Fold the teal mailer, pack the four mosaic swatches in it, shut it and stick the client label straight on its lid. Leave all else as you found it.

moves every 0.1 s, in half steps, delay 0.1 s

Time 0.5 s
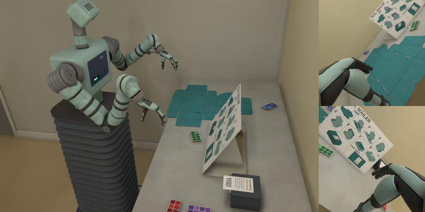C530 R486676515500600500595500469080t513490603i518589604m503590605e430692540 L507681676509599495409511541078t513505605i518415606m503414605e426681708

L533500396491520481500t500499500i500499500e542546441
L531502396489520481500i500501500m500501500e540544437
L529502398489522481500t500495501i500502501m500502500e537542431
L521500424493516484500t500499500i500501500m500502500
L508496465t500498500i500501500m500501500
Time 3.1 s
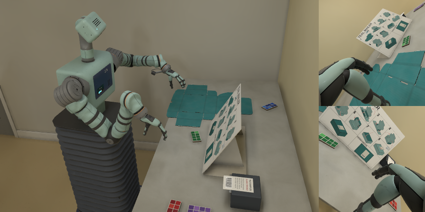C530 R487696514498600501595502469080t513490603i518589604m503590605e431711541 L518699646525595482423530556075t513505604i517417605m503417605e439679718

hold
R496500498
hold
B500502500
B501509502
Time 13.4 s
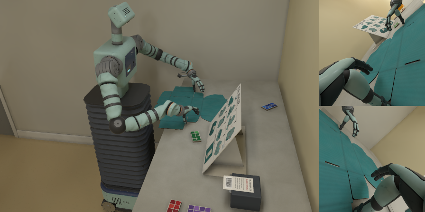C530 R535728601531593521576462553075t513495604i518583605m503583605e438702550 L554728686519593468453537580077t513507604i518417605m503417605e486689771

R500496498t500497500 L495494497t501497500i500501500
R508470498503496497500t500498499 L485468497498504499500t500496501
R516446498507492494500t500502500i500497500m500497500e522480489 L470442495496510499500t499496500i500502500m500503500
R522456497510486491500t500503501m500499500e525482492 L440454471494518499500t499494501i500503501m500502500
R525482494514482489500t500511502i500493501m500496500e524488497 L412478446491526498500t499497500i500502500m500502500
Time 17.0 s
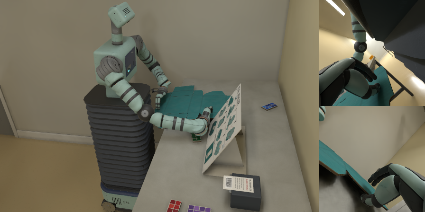C530 R561727604535565568529424558027t513521603i517560605m504562605e473699572 L486735645490583445515556581009t514468601i517449603m503444604e477707757

Rt500497501i500502501m500501501 Lt500495499i500504499
R498496499t500501500i500501500m500501500 Lt498513504i500492503m500498502
R497498495t501510497i500494498m500498499 Lm500497502
R497496495t501512497i500492498m500495499
R497496497t501512497i500491498m500494499 Lt500509502
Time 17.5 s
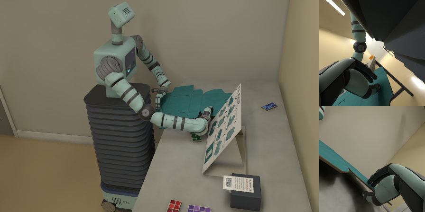C530 R562727604535565568530424558016t514528602i517556604m504559605e474698573 L486735645490583445515556581013t513472603i517446605m503445605e477707757

R497496497t500506498i500495499 Lt500508502
R497496497t500504499i500496499 Lt500508502
R497498497t500505499i500494499m500496500 Lt500507501
R497498495t500506498i500493498m500496499 Lt500506501
R498494499501500498500t500508497i500492498m500495499 L499490502t500499500i500502500m500501500
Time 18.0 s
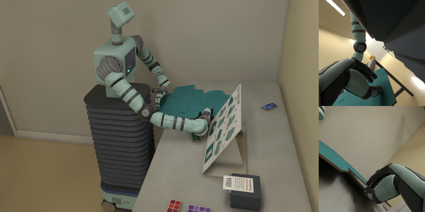C530 R562727603535565568529424558006t514534601i518551604m504555604e474698573 L486735645490583445515556581019t513476604i517445605m503444605e477707757

R497488505501500494500t500509497i499492498m500495499 L499474504t501493499i500505499m500502500
R496484509500498492500 L508466506498496500500t501488497i500507498m500503499
R494484508500498492500t501510497i500493498 L521466510496488501500t501483494i500510496m500505498
R493486506501500494500t501510496i500492497m500497499 L542474515494476499500t501488496i500507498
R495488503501500496500i500491497m500497499 L566488520491464498500t501491497i500506498m500504499
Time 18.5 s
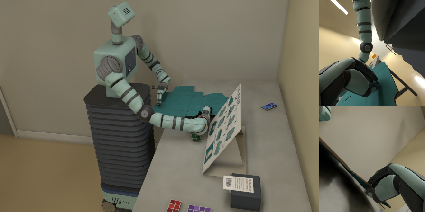C530 R561724605538562568524422557001t514536602i518549604m504551604e472699573 L490728647494582443509557581000t514463601i517454603m503449604e478705760

R496490501501498498500t501510496 L579494523489454498500t499507504i500498503m500502502
R496492499501498498500 L583496524489450498500t499507504i500499502e435528492
R496492499i499491497 L585496523489450496500t499503503i500501501m500503501e429536475
R496492499500500498500t501511496i499490497 L585498523489452496500t500498501i500505500m500505500e429542461
R496492499501500496500m500497499 L566506518491462498500t500495500m500505500e446534461
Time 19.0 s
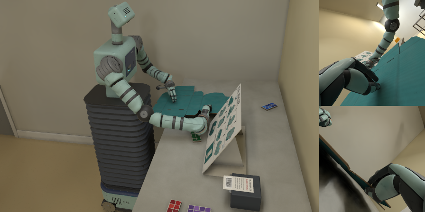C530 R561723605539560569522421557001t514536602i517549604m503550604e471700572 L513727653520576438477565572001t513467605i517454605m503453605e464710760

R493492497501500496500 L529520510496480499500t500497500e475516479
R494490499501500496500 L507530503t500494498i500504498m500502499e495502497
R496488499501498496500t501513494i500490496m500496499 L500534502t500493498i500506498m500502499e507498504
R496490499499498496500 L498528500t501488495i499511496m500504498e509496504
R498494499500500498500 Lt502487494i498515494m501506497e506500499
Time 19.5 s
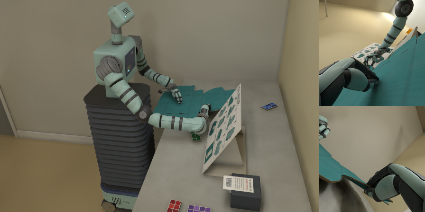C530 R559721605541558570518419556001t513535603i517546604m503551604e470701572 L520732655529573438468568566000t513458602i519453606m503455605e459713756

Rt502515494i500494498 Lt501494498i498512496m501505498
Lt501500500i499508497m500504499
L499510496502500502500
hold
hold
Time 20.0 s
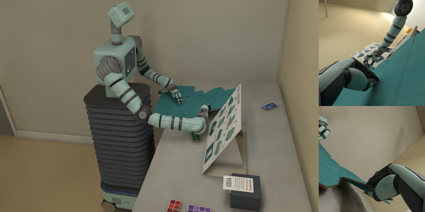C530 R559721605541558570518419556001t513535603i518546604m503551605e470701572 L520733655529573439468568566000t512457602i518453606m503455605e459713756

hold
R485472499497496480500
R468450503497490460500t502516493i499493497m500495499
R458448506496488454500
R457450508495486452500
R453454509495486452500
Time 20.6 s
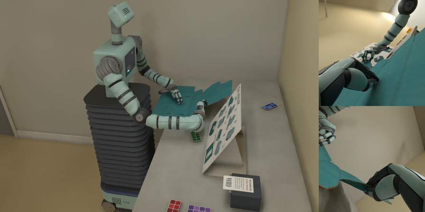C530 R554713605550549571495419559000t513535603i517545604m503551605e465704571 L520733655529573439468568566000t512457602i518454606m503455606e459713756

R447458510493486452500
R441464512491486453500
R439470512491488451500t503517492m501495498e460518495
R435478513491492451500
R431484514489494451500
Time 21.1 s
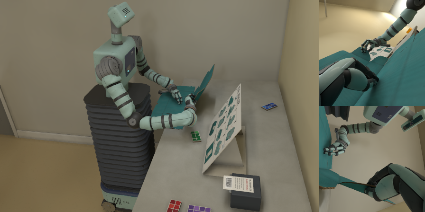C530 R540703609560529574454437562000t513535603i517545604m503550605e456710571 L520733655529573439468568566000t512457602i518454606m503455606e459713756

R431492514489494453500
R431500514489494453500 L500508500
R432508516487496454500
R434514515487496454500
R435522513487496454500
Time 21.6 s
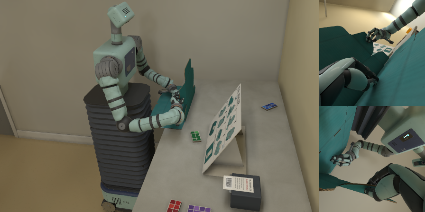C530 R521702612566509574430472566000t513535603i517545604m504550605e440717574 L520733655529573439468568566000t512457602i518453606m503455606e459713756

R439530512487496454500
R445536511488496456500
R451538509489496460500t505517492i500494498m499494498 Lm501504498
R468526505492498475500
R486510501496500491500
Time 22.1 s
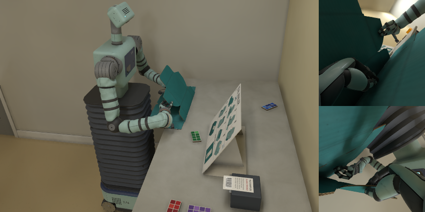C530 R505711616564489576425513565000t512535603i517545604m504551606e426721582 L520733655529573439468568566000t512457602i518453606m503454606e459713756

R496502499
R498500499
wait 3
R500498498500500502500
hold
Rt506518492i500496498m501493497
hold
hold
R526476490508500527500t503509497i500497499m500496499
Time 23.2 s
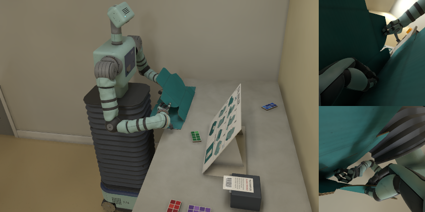C530 R504712616563487577425518564000t513535603i517545604m504551606e424722583 L520733655529573439468568566000t513457602i518453607m504454606e459713756

R553454482516502552500t499500500i500499500m499500500
R559452470518502560500t500499500i500501500m499501500e556480456
R548460460515504558500i499500500m499500500 L501506498
R521472458517506556500i500501500m500500499 L501502498
R489484461519510555500 L500498498
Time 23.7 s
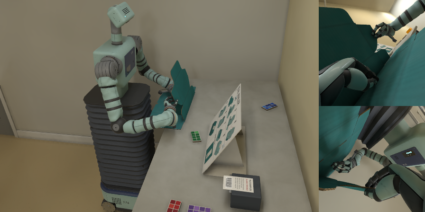C530 R515703610566504575427480565004t511533604i517546604m503553606e435718573 L520733655529574439468568566000t513457602i518453607m504454606e459713756

R453498474518512553500t501494499i500506500m500505499 L500490498t500503501i500506498m500501499
R424508493518516551500t501495500i500505500m500502500 L500480500t500507502i500503499m500499500
R409516513520518551500t500489501i500510501m500506500 L499472502502502500500t500514501i500494499m500492500
R403520526520520551500t500494501i500506501m500502500 L499472502506504501500t501507501i499499499m500498500
R415522540518522551500t500490501i500509501m500507500 L503474503515508503500t501509501i500494500m500494501
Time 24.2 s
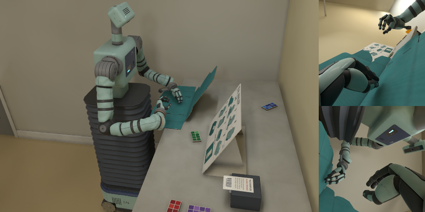C530 R501705606567526569457438565014t513527604i517552605m503557605e413718572 L520730654528575440468567568000t512464604i518454606m504454605e458714755

R432526551516522550500t500491500i500508500m500507500 L507480504524516505500t500504500i500497500m500498500
R448528561511522547500i500507500m500504500 L514484507535524508500t500509500i500492500m500492500
R462528568509522547500e426484581 L517488510543528511500t500502500i500498500m500498500
R468528573509524547500e435478583 L517492510547530510500t500506500i500494500m500494500
R470530573506524546500e438470560 L517492510549532509500t500503500i500498500m500498500
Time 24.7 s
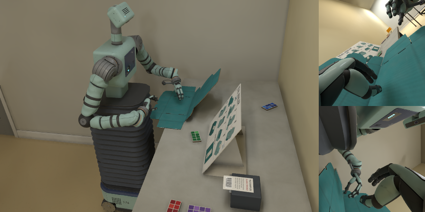C530 R483714620564550559507420560035t512516604i517563605m503564605e385714591 L522726657515590458479544587016t513475604i518446605m503446605e476708757

R475532569506522542500e450470542 L514492509547530510500t500508500i500492500m500492500
R483536561504520536500e466476530 L512496507543526509500t500502500i500498500m500498500
R485544551504514526500e476484512 L509500504532520507500t500506500i500494500m500494500
R485552542502508518500e485490507 L507504503520514506500t500502500i500498500m500498500
R494560534500504510500e501500494 L502510502t500508500i500493500m500493500
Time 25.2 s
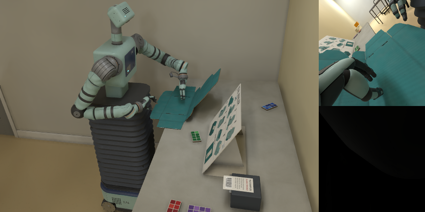C530 R477725638554568550546427550035t512516604i517564605m503564605e373707603 L526726660501600495501505600028t513481604i518440605m503440605e502693752

R501560524e513510487 L498512500504502499500t500512500i500489500m500489500
R501538512e511510493 L498508499502500500500t500516500i500485500m500485500
hold
hold
R500498500
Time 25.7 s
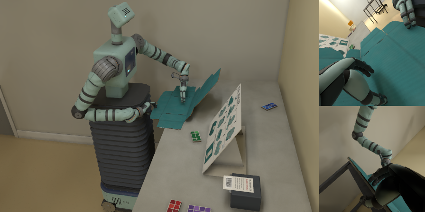C530 R477737643552570549551429549035t512516604i517564605m503564605e374708602 L526728660500600500504500600060t512497604i518424606m503424606e503692751

L498500500t500502500i500498500m500498500
R508496500500502500500e507504496 L498508500500502500500t500503500i500497500m500497500
R519492502500504500500e515508493 L500516502500504500500
R523492503500504500500e519512492 L500518502500506500500t500504500i500496500m500496500
R521488503500504500500e517512492 L500518500
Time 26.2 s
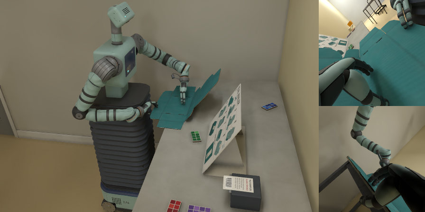C530 R479736644552571548551429548035t512516604i517564605m503564605e376709601 L526731661500600500506500600069t512502604i518420606m503420605e502693750

R511474502500500500500 L498514500500502500500
R502458500500496500500 Lm500496501
R503450497502490500500t500505500i500497500m500499500
R509448496501484498500t500510499i500494499m500497499 Lm501495501
R519450494500480498500t500517497i500491498m500495499 Lt501501500
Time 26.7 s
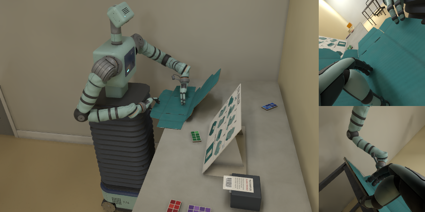C530 R482729644551570550550429549036t513514604i517563605m503563605e379711597 L526732661501600499508501600073t512504604i518417606m503420605e502694750

R529454491500482500500e560526457 Lm501494501
R539460489499484502500t500514497i500495499m500497499e569526460 Lm501493501
R544464488497484503500t499507499i500500501m500499500e578522457
R546472487497486503500t499506498i500500501e582518456 Lt502501500m501492501
R549480489497488503500t498506498m500499500e581514459 Lm501492501
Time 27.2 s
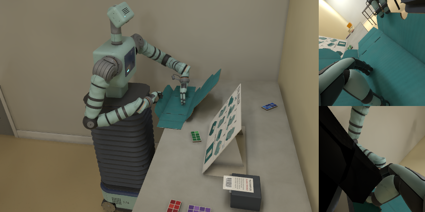C530 R489718642542571556542430558019t516525603i517554604m503558604e395717585 L526732661501600499508501600073t512504605i518417606m503420605e502694750

R552488486495490503500t498509498i500496499m500496500e580508463 Lm501491501
R554498485493490504500t498507499i500497499e576502466
R552510486495490503500t498511497i500494498m500496499e569498472 L498512500m502490501
R548516487495490503500t497508498i500496499m500497499e561496478 Lt501502500
R540522489489494505500t495492502i500505502m500501501e552496484 Lt501503500
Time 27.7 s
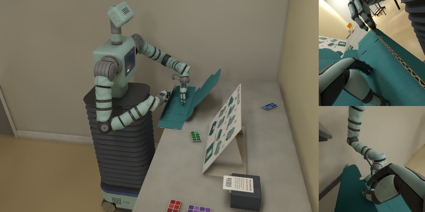C530 R502717639533576557538434565010t517530602i517551603m503554604e416719575 L527732661501600498508502600073t513503605i518417606m503419605e502694750

R533524492487498505500t493485504 Lm501490500
R521522495491500504500t493482504
R513524495t493482504 Lm500494500
R511530495t491479504 Lt500496501i500503501m500501500
R512532497t490475504 Lt500491501i500506501m500504500
